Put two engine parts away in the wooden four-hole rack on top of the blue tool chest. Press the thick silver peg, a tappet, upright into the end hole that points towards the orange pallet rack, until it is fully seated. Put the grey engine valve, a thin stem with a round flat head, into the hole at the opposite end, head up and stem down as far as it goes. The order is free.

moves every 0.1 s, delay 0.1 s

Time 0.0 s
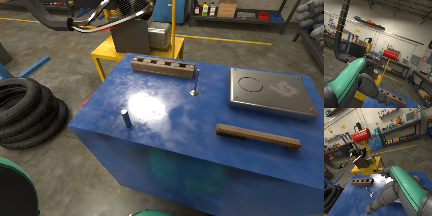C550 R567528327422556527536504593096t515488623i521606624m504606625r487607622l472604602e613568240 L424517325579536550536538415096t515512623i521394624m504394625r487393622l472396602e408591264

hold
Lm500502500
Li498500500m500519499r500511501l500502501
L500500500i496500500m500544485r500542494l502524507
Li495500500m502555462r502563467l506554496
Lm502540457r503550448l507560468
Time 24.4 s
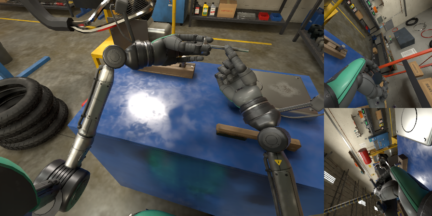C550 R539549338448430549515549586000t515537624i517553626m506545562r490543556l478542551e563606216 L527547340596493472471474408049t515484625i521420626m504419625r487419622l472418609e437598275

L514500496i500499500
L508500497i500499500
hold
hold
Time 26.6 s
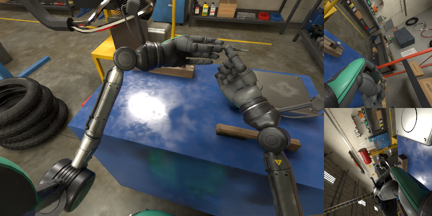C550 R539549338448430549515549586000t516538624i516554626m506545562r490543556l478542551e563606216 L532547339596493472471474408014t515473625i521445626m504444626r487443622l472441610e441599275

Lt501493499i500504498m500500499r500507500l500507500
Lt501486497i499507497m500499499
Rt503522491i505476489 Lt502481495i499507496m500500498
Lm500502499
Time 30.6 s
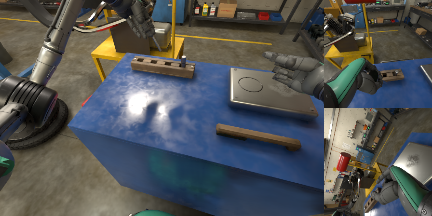C550 R572558342427501568563537568014t515526624i515568626m507543574r490540566l478539560e600593218 L490560384548586484492486401000t515464623i521450624m504450623r487452622l472450610e425563308

R515497505496502486500 L478511528506499518500
R513497505496502488500 L479513527506500517500
R510499504497502490500 L481516524505500514500
R508498503497501491500 L484519519503500510500
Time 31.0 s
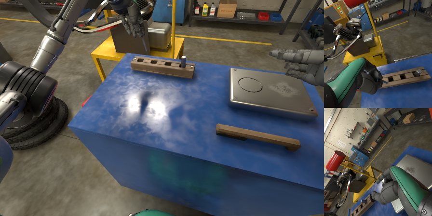C550 R576555345429518568570528565014t515526624i515568626m507543574r490540566l478539560e607583223 L477562395525596491497492400000t515464623i521450624m504450623r487452622l472450610e425554310

R506498502498501494500 L488520514502500506500
R503499501 L491517511502500504500
L494511507
L497505502
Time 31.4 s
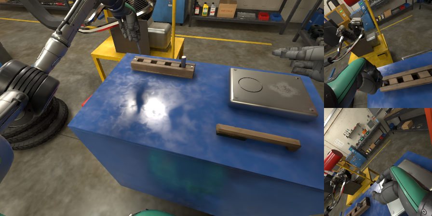C550 R578554346432524569573525564014t515526624i515568626m507543574r490540566l478539560e609581225 L471570401516598494497494400000t515464623i521450624m504450623r487452622l472450610e426553310

hold
hold
hold
L501506501502499503500t500491497
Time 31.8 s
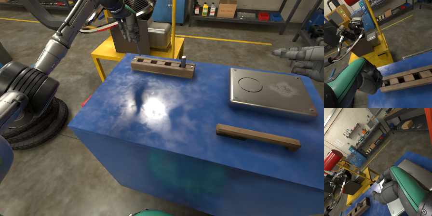C550 R578554346432524569573525564014t515526624i515568626m507543574r490540566l478539560e609581225 L471571401516598494497494400000t515464623i521450624m504450623r487452622l472450610e426554310

L501512502504499505500
L501516501504500504500
L499515501503500503500
L498515500
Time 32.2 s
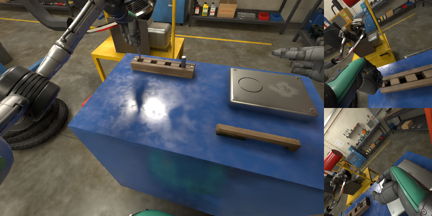C550 R578554346432524569573525564014t515526624i515568626m507543574r490540566l478539560e609581225 L471576402511599499498499400000t515464622i521450624m504450623r487452622l472450610e425556309

L496515498
L494514496
L493514496
L496512497
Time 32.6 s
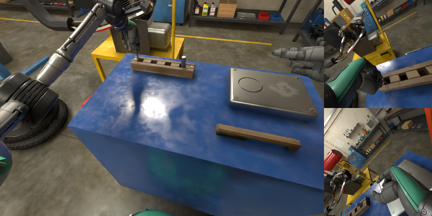C550 R578554346432524569573525564014t515526624i515568626m507543574r490540566l478539560e609581225 L469582401510599499498499400000t515464622i521450624m504450623r487452622l472450610e423559307

L498511499i499508497
hold
hold
Lt501489497i499508497m500503499r500501500l500501500
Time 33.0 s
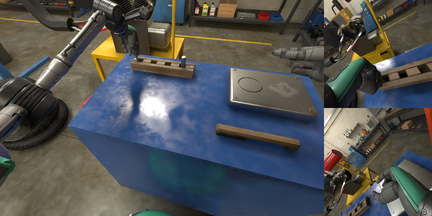C550 R578554346432524569573525564014t515526624i515568626m507543574r490540566l478539560e609581225 L469585401510599499498499400000t515463622i520451624m504450623r487452622l472450610e422561306

L499501500
Lt500492498i500506498
Lt500497499i500502499m500500499r500499500
Lt500500499i500499500m500499500l500499500
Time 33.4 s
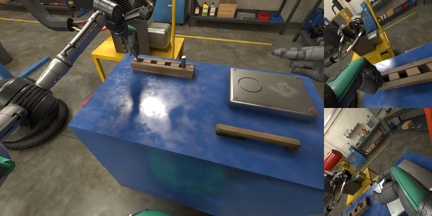C550 R578554346432524569573525564014t515526624i515568626m507543574r490540566l478539560e609581225 L469586401510599499498499400000t515464623i521451624m504451623r487453622l472451610e422561306

Lt500501500m500498500r500498500l500497500
Lt500502500i500498500m500497500r500497500l500496500
Lt500502500i500497500m500497500r500496500l500496500
Lt500506501i500490501m500492501r500492500l500494500
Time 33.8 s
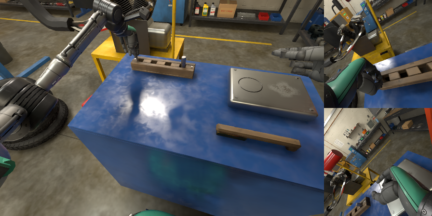C550 R578554346432524569573525564014t515526624i515568626m507543574r490540566l478539560e609581225 L468586401510599499498499400002t515466622i520449624m504448623r487450622l472447609e422561306

Lt500513501i500484500m500483501r500485500l499485500
Lt500518502i500479501m500480502r500476500l499479500
Lt500520501i500478501m500480502l500477500
Lt500516500i500482500m500484501r500482500l501483500
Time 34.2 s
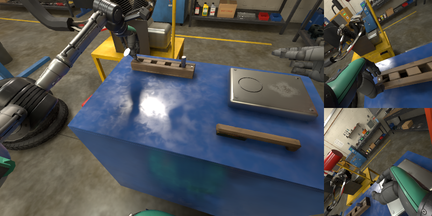C550 R578554346432524569573525564014t515526624i515568626m507543574r490540566l478539560e609581225 L468586401510599499498499400036t514481624i520430625m504429624r487430622l471429610e422561306

Lt501508500r500488500l502491500
Lt501502500m500495500l501494499
Lt500499500
L500498499
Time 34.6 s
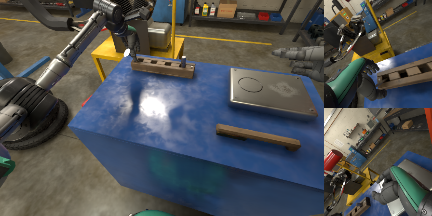C550 R578554346432524569573525564014t515526624i515568626m507543574r490540566l478539560e609581225 L468586401510599499498499400060t515492624i520416625m504416625r487415622l473415609e422561306

L500493499
L499486500
L499477500
L499471498
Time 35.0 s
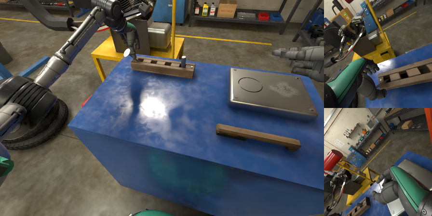C550 R578554346432524569573525564014t515526624i515568626m507543574r490540566l478539560e609581225 L468582401510599499498499400060t515491624i520416625m504416625r487415622l472413609e422560306

L495466492503500498500
L489464486506500496500
L483466479509500494500
L481470474511500493500e460503477
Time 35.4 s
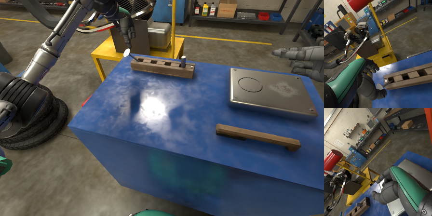C550 R580558345433524570574525562014t515526624i515568626m507543574r490540566l478539560e609584223 L469571398514599505496505400060t515491624i520416625m504416625r487415622l472413609e420561308

L480474473512500493500
L482476474511500493500
L485479477509501493500
L487482480508501494500
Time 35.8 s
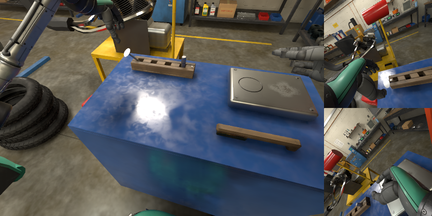C550 R578554346432524569573525564014t515526624i515568626m507543574r490540566l478539560e609581225 L459557387523595522500522403060t515491624i520416625m504416625r487415622l472413609e403559295

L488485484507500495500
L490487487505500496500
L494492492503500498500
hold
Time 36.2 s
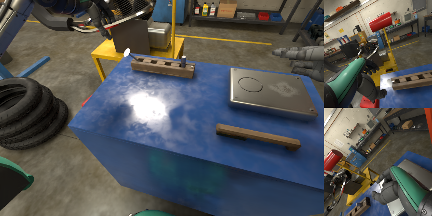C550 R578554346432524569573525564014t515526624i515568626m507543574r490540566l478539560e609581225 L454551381529591530501531405060t515491624i520416625m504416625r487415622l472413609e394557286

hold
hold
L500505502500502497500
L499510505501503493500
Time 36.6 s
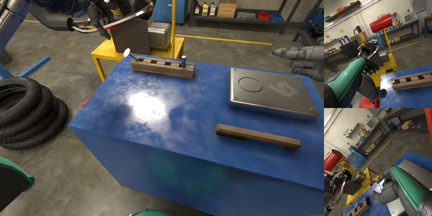C550 R578554346432524569573525564014t515526624i515568626m507543574r490540566l478539560e609581225 L454551381530590531501532405060t515491624i520416625m504416625r487415622l472413609e393557285

L497517508502505489500
L497521510502506486500
L497524512502507484500
L497525513503507484500e501516489
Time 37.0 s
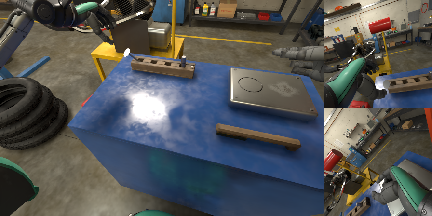C550 R578554346432524569573525564014t515526624i515568626m507543574r490540566l478539560e609581225 L454558384546583530499534406060t515491624i520416625m504416625r487415622l472413609e391561281

L497526513503507484500
L497525512503506485500
L500524511502505487500
L502523510502504490500
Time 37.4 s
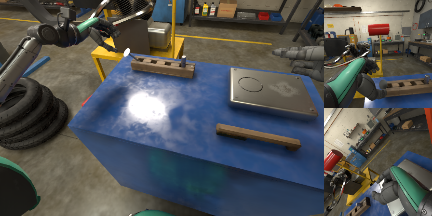C550 R578554346432524569573525564014t515526624i515568626m507543574r490540566l478539560e609581225 L454568389566570528498538408060t515491624i520416625m504416625r487415622l472413609e393568278

L506520508
L507516506500501498500
L506508503
hold
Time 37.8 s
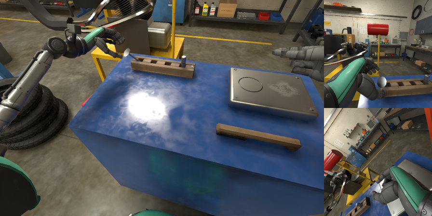C550 R580557345433524570574525562014t515526624i515568626m507543574r490540566l478539560e609584223 L459579394572565525496539408060t515491624i520416625m504416625r487415622l472413609e399578281

hold
hold
L504506501t500496500i501504500m500503500r500503500l500504500
L508512504t500497500i500502500m500501500r500505500l500505500
L510516505t501491500i500505501m500502500
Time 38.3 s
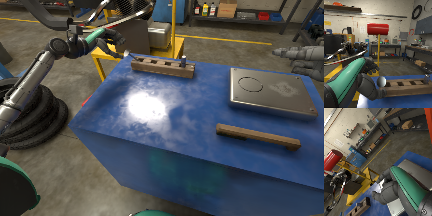C550 R578554346432524569573525564014t515526624i515568626m507543574r490540566l478539560e609581225 L457576393571565526498539408058t515490624i521416625m504417625r487416622l472414609e399575279

L509516506t500499500i500500501
L509515504t500493500i500504500m500503500
L508511504t500501500i500501500m500502500
L505506502t500496500i500503500
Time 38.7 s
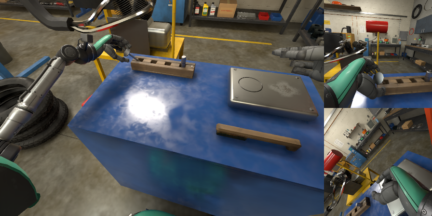C550 R578554346432524569573525564014t515526624i515568626m507543574r490540566l478539560e609581225 L461583395571565526498539408050t515485624i521420626m504419625r487420622l472418609e403578281

Lt500503500i500499500m500501500
hold
Li500499500
Lt500497500i500503500m500503500r500503500l500504500
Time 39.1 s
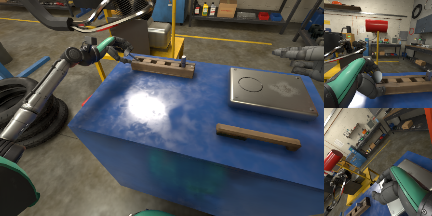C550 R578554346432524569573525564014t515526624i515568626m507543574r490540566l478539560e609581225 L462585395571565526498539408049t515485624i521421625m504420625r487420622l472418609e404578281

Lt500495500i500505500m500505500r500505500l500506500
L500500500i500505500m500505500r500505500l500506500
Lt500496500i500505500m500505500r500505500l500506500
Lt500496500i500505500m500505500r500505500l500506500
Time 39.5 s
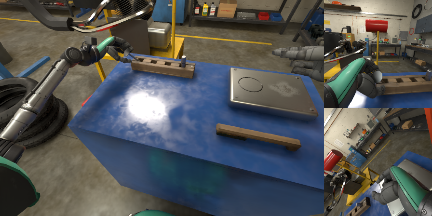C550 R578554346432524569573525564014t515526624i515568626m507543574r490540566l478539560e609581225 L462585395571565526498539408040t515481624i521425625m504426625r487425622l472424609e404578281

Li500505500m500505500r500506500l500506500
Lt500496500i500505500m500505500r500506500l500505500
Lt500496500i500505500m500505500r500506500l500505500
Lt500496500i500505500m500505500r500506500l500505500
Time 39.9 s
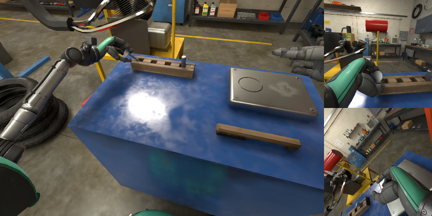C550 R578554346432524569573525564014t515526624i515568626m507543574r490540566l478539560e609581225 L462585395571565526498539408029t515477624i521432625m504432625r487432622l472432609e404578281

Lt500496500i500505500m500505500r500506500l500505500
Lt500496500i500501500m500505500r500506500l500505500
Lt500496500m500505500r500506500l500505500
Lt500495500m500505500r500506500l501505500
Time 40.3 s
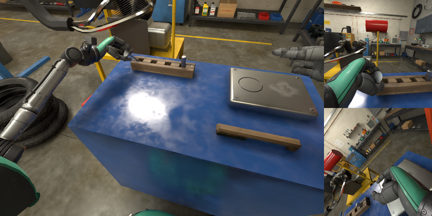C550 R580557345433524570574525562014t515526624i515568626m507543574r490540566l478539560e609584223 L465588396572565525496539408020t515472624i521434626m504438625r487440622l472438609e405582283

Lt500495500m500505500r500506500l501505500
Lt499495500m500505500r500506500l500505500
Lt499500500m500505500r500505500l500505500
Lt500496499i500504499m500501499r500499499l500499500
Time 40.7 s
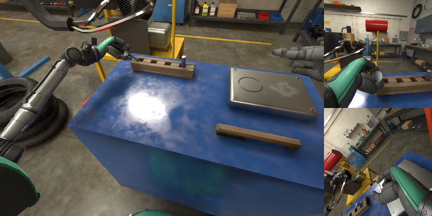C550 R578554346432524569573525564014t515526624i515568626m507543574r490540566l478539560e609581225 L462585395571565526498539408014t515468625i521434626m504444626r487447622l472445609e404578281

Lt501489496i500507498m500502498
Lt502484495i500509498m500503498r500497500
Lt501486496
Lt501489497i499508498
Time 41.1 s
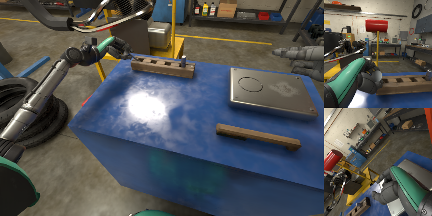C550 R580557345433524570574525562014t515526624i515568626m507543574r490540566l478539560e609584223 L465588396572565525496539408010t515465623i521435625m504444625r487446621l472443609e405582283

Li499510497m501504498
Lt501489497
hold
Lt502488496
L500499499t502487496
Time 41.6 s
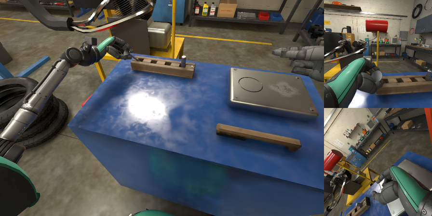C550 R580557345433524570574525562014t515526624i515568626m507543574r490540566l478539560e609584223 L465588396572565525496539408009t515464624i521436625m504444625r487445622l472443609e405582283

L499499499m500505498
hold
Li499510498
L500499499t501486495
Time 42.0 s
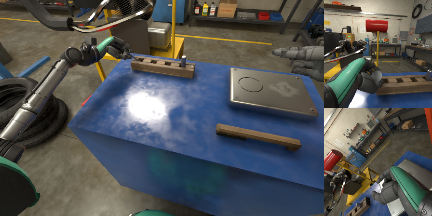C550 R580557345433524570574525562014t515526624i515568626m507543574r490540566l478539560e609584223 L465588396572565525496539408009t516464623i521436625m504445625r487445622l472443609e405582283

hold
L501497499499500502500i499511497m501505497
L501494500497499505500t502486495i499512496
L502491501495498508500
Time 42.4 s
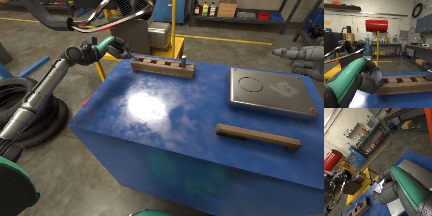C550 R580557345433524570574525562014t515526624i515568626m507543574r490540566l478539560e609584223 L465588396571566525496538408008t515463623i521435625m504444625r487445622l472443609e405581283

L504489502494497511500m500506497
L506489503493497513500
L507488505492497514500
L508489506492497515500m500503499
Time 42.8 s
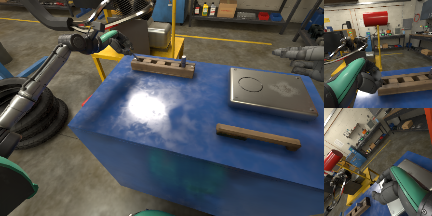C550 R578554346432524569573525564014t515526624i515568626m507543574r490540566l478539560e609581225 L463581397558579522496529404005t516462623i521436624m504447623r487445622l472443609e403573286

L509491506492496515500
L510492505492496515500
L510492505492497515500
L511493504493497514500
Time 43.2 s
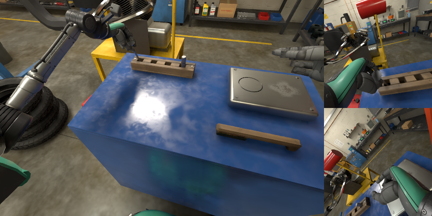C550 R580557345433524570574525562014t515526624i515568626m507543574r490540566l478539560e609584223 L470581400539591513494517402005t516462622i521436624m504447624r487445622l472443609e410570297

L510494504494497512500
L508496503495498510500
L506496503496499508500
L504497501497499505500
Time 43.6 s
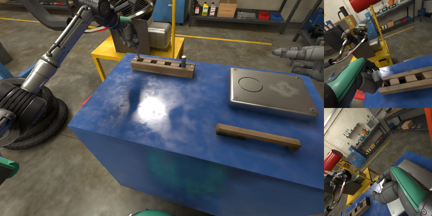C550 R580557345433524570574525562014t515526624i515568626m507543574r490540566l478539560e609584223 L472580401523597506496507400005t516462622i521436624m504447624r487445622l472443609e418565305

hold
L501499500500500501500
L500500500
hold
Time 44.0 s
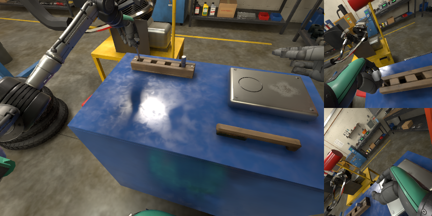C550 R578554346432524569573525564014t515526624i515568626m507543574r490540566l478539560e609581225 L470576401520598505498506400005t516462622i521436624m504447624r487445622l472443609e419560305

Lt500488496i500511497
hold
L498502498501500501500
L496504496502500502500
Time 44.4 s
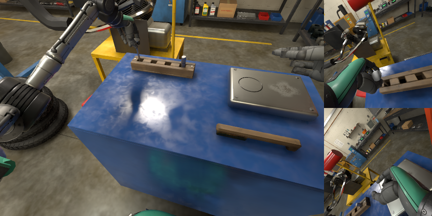C550 R580557345433524570574525562014t515526624i515568626m507543574r490540566l478539560e609584223 L473579401520598505496506400005t515462622i521436624m504447624r487445622l472443609e420563307

L496507495502500503500
L496508496502499502500
L498508498
L499507500
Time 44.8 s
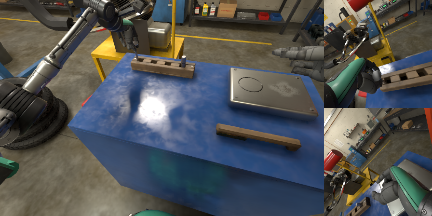C550 R578554346432524569573525564014t515526624i515568626m507543574r490540566l478539560e609581225 L468579399517598508499509400005t515462622i521436624m504447624r487445622l472443609e417562303

L500504500
hold
hold
hold
L499501500
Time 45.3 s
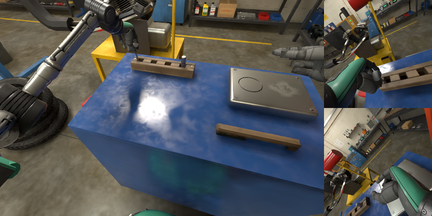C550 R578554346432524569573525564014t515526624i515568626m507543574r490540566l478539560e609581225 L468581399517598508499509400005t515462622i522436624m504447624r487445622l472443609e416563303

L499502500t502488496i499511497
L500502500
hold
hold
L500500500
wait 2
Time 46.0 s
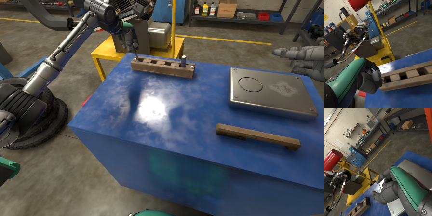C550 R578554346432524569573525564014t515526624i515568626m507543574r490540566l478539560e609581225 L468581399517598508499509400004t515462622i521436624m504447624r487445622l472443609e416563302

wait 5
Lt502492498i499508498m501502499
Lt501498500i500503500m500501500
Lt500501500i500499500m500499500r500499500l500499500
L500500500i500499500m500498500r500498500l500498500
Lt500501500i500499500m500498500r500497500l500497500
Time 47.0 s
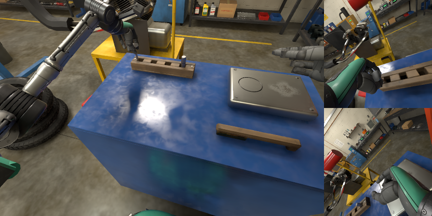C550 R578554346432524569573525564014t515526624i515568626m507543574r490540566l478539560e609581225 L468581399517598508499509400008t515464623i522435625m504446624r487445622l472442609e416563302

Lt500501500i500498500m500497500r500497500l500497500
Lt500507500i500494500m499491500r500492500l500492500
Lt500514501i499488500m500486501r500486500l500488500
Lt500512501i499492500m500486501
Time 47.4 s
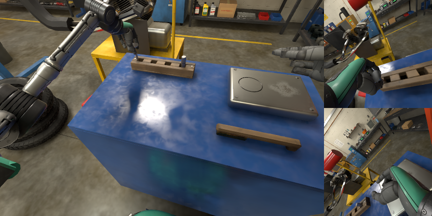C550 R578554346432524569573525564014t515526624i515568626m507543574r490540566l478539560e609581225 L468581399517598508499509400018t515468623i522430625m503439624r487438622l472436609e416563302

Li500497500r500492500l500492500
Li500502500
Li500504500
hold
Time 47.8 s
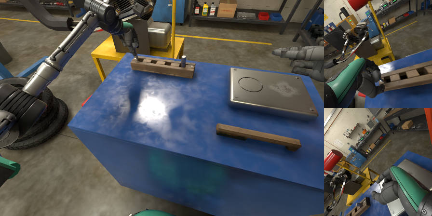C550 R578554346432524569573525564014t515526624i515568626m507543574r490540566l478539560e609581225 L468581399517598508499509400036t515478624i521425625m504428625r487428622l472426609e416563302

hold
Lt500505500i500496500m500496500r500496500l500496500
Lt500510500i500490500m500490500r500490500l501493500
Lt500514500i500487500m500487500r500487500l500487500
hold
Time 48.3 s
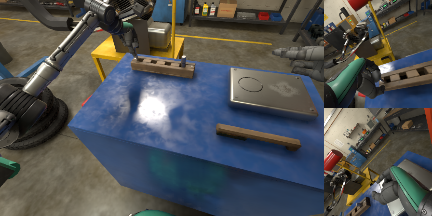C550 R578554346432524569573525564014t515526624i515568626m507543574r490540566l478539560e609581225 L468581399517598508499509400044t515483624i521423625m504424625r487423622l472422609e416563302

hold
hold
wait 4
L500499500
L499495501
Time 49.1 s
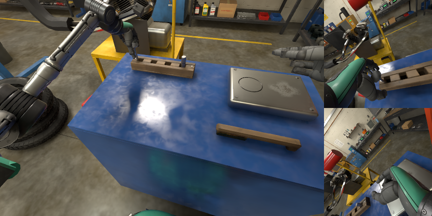C550 R578554346432524569573525564014t515526624i515568626m507543574r490540566l478539560e609581225 L468581399517598508499509400063t515493624i521414625m504414625r487414622l472411609e416563302

L499490502
L499484502
L499478501
L498472499501500500500
